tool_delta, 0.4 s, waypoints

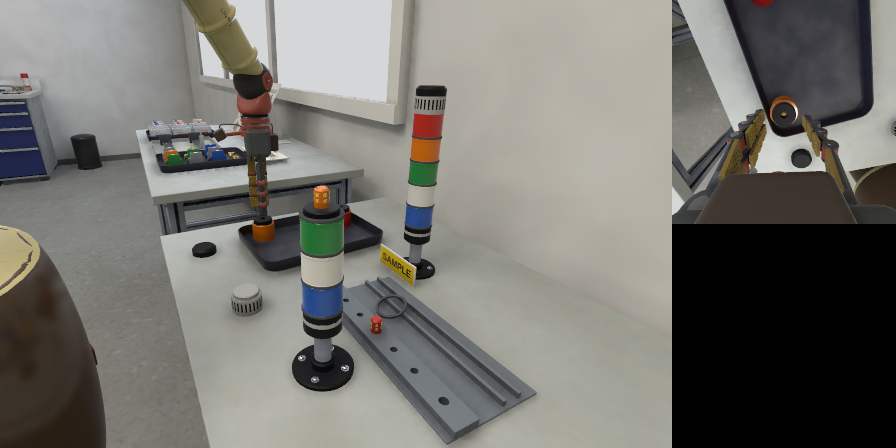R -180 311 869, -1 100 -1, 29 -1 -96, 60. Camera 405, 0 39 92, 100 -1 0

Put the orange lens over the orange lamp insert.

R503500528501500500500
